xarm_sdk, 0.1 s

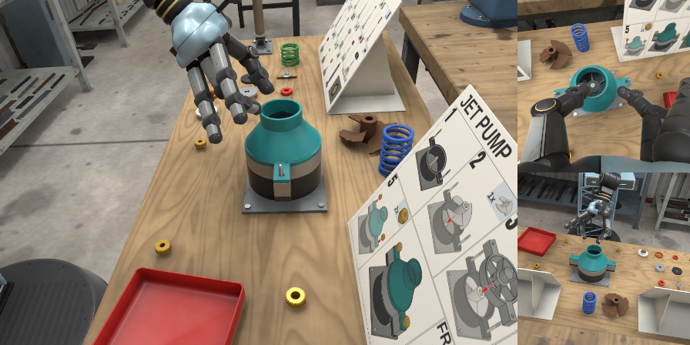R 804 -83 211, 59 -25 -77, -38 -92 1, 47, tips 0 -36 177, 30 124 157, 0 34 178, -30 123 158. Base. Camera 775 -712 536, 2 78 -62, 99 -10 -9
arm.set_servo_cartesian([804.1, -82.6, 211.1, 179.5, -40.1, -22.3])
arm.set_gripper_position(262)
arm.move_thumb(0.0, -36.1, 176.5)
arm.move_index(30.3, 124.1, 157.4)
arm.move_middle(0.0, 34.1, 178.3)
arm.move_ring(-30.3, 123.3, 158.3)
base.move(0.0, 0.0, 0.0)

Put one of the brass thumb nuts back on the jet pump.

arm.set_servo_cartesian([796.2, -88.1, 209.8, 180.0, -38.5, -18.6])
arm.set_gripper_position(208)
arm.move_thumb(0.0, -31.1, 174.5)
arm.move_index(30.3, 122.1, 159.4)
arm.move_middle(0.0, 24.1, 176.3)
arm.move_ring(-30.3, 122.3, 158.3)
